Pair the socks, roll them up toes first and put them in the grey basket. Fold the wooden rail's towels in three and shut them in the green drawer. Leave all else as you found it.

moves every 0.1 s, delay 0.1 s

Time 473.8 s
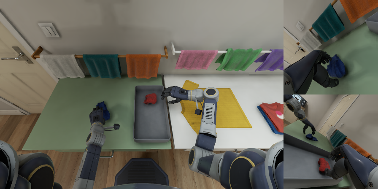C556 R542651340456588517418453532037t515521624i521573625m504573625r487573622l472576609e564630256 L440675323487592537530540413069t514495624i521412625m504411625r487411622l472409608e455624203 E500555

Le481500501
Le481500502
Le481499502
Le481499503
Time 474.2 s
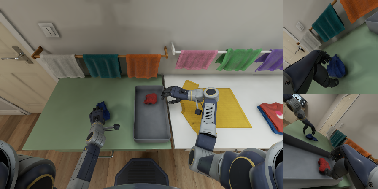C556 R542651340456588517418453532037t515521624i521573625m504573625r487573622l472576609e564630256 L440675323487592537530540413069t514495624i521412625m504411625r487411622l472409608e447624204 E500555

Le480499504
L499502499502499500500i500499500m500499500r501499500l500499500e484499503
L499506498507499502500e494498499
L500510496511500504500e499498497
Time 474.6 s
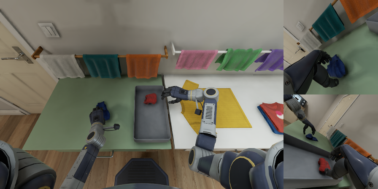C556 R542651340456588517418453532037t515521624i521573625m504573625r487573622l472576609e564630256 L440676323486591540530542415069t514496624i521411625m504411625r487410622l472408608e438623204 E500555

L502511496512500504500e498499499
L502508497511500503500t501497500i500503500m500503500r500503500l500503501e495500502
L502504499508501502500t501494500m500501500e495501503
L501502501505501501500t500497500i500503500m500503500r500502500e497501503
